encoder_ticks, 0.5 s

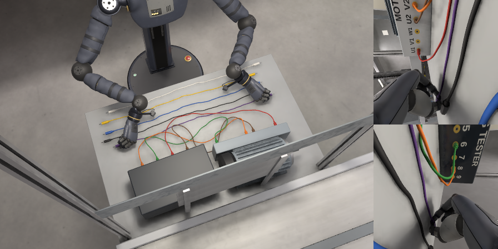R joints 52 44 -68 93 0 -88 35, 618 -376 11, 6 -77 -64, 99 -1 11, 2, tips 12 34 125, 16 58 126, 6 43 74, -10 41 66, -21 39 59. L joints 36 36 -43 95 -13 -85 19, 614 366 11, 8 77 -64, -99 2 -11, 2, tips 11 -35 125, 16 -59 126, 6 -44 74, -10 -40 66, -22 -39 59. Torso joints 675. Base. Camera 1278 -255 1688, -36 11 -93, 33 94 -2
2643,2548,1271,3110,2044,1052,2447,2,12,34,125,16,58,126,6,43,74,-10,41,66,-21,39,59,2453,2457,1553,3134,1899,1078,2265,2,11,-35,125,16,-59,126,6,-44,74,-10,-40,66,-22,-39,59,675,0,0,2048

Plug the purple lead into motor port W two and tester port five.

2646,2552,1275,3118,2050,1047,2441,0,16,44,122,18,49,122,6,44,69,-10,41,61,-20,39,55,2455,2460,1557,3142,1905,1072,2259,0,16,-44,121,17,-50,123,7,-44,70,-10,-40,62,-21,-39,56,675,0,0,2048
